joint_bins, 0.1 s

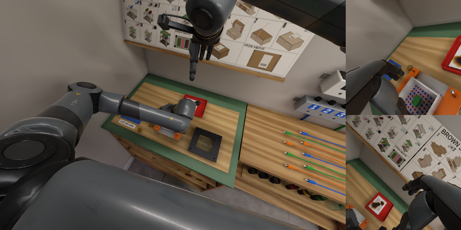R joints 96 44 -62 101 -111 94 -105, 503 49 453, 0 0 -100, 100 0 0, 96, tips 17 -13 122, 29 106 123, 6 107 125, -18 107 121. L joints 54 45 -86 114 36 -104 145, 487 134 118, 0 0 -100, -49 -87 0, 96, tips 17 13 122, 29 -106 123, 6 -106 125, -13 -42 61. Torso joints 769. Base. Head 16 56. Camera 119 19 712, 54 15 -83, 28 -96 0

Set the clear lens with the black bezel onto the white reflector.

128 128 128 128 128 128 128 255 128 128 128 128 128 128 128 128 128 128 128 128 129 136 124 135 118 139 114 255 128 128 128 128 128 128 128 128 128 128 128 128 128 128 128 128 128 128
